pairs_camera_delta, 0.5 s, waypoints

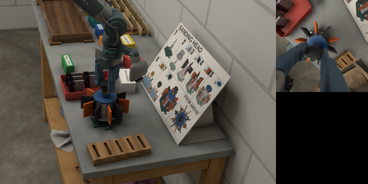R -97 -15 1540, -8 83 56, 78 41 -48, 42. Camera 993, 8 -83 -55

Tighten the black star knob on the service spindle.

position x=-8 y=+3 z=-7 rotation rx=-2.5 ry=+21.3 rz=+13.9 grip=-9
